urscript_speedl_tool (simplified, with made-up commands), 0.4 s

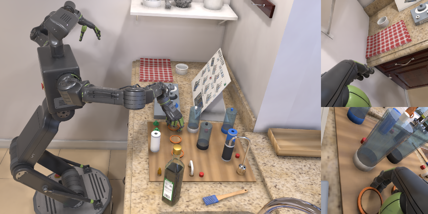R 138 999 1271, 0 100 0, 81 0 -58, 54, tips 15 12 124, 24 81 125, 6 81 125, -10 41 64, -21 39 58. L -399 771 1833, 0 100 -1, -92 0 -40, 96, tips 15 12 123, 21 -106 124, 4 -106 125, -13 -107 122, -28 -104 102. Base. Camera 1022, 4 57 82, 100 -7 0

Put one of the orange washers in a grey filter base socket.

right: speedl(in_tool([0.006, -0.002, -0.031, 0.00, -0.01, -0.04]), a=5)
right: rq_move(153)
right: set_thumb([0.000, 0.003, 0.000])
right: set_index([-0.001, -0.003, 0.001])
right: set_middle([0.000, -0.007, 0.000])
right: set_ring([0.000, 0.000, -0.008])
right: set_little([0.001, 0.003, -0.006])
left: speedl(in_tool([0.000, 0.000, 0.000, 0.00, 0.00, 0.00]), a=5)
left: rq_move(0)
left: set_thumb([0.000, 0.000, 0.000])
left: set_index([0.000, 0.000, 0.000])
left: set_middle([0.000, 0.000, 0.000])
left: set_ring([0.000, 0.000, 0.000])
left: set_little([0.000, 0.000, 0.000])
set_base([0.000, 0.000, 0.000])
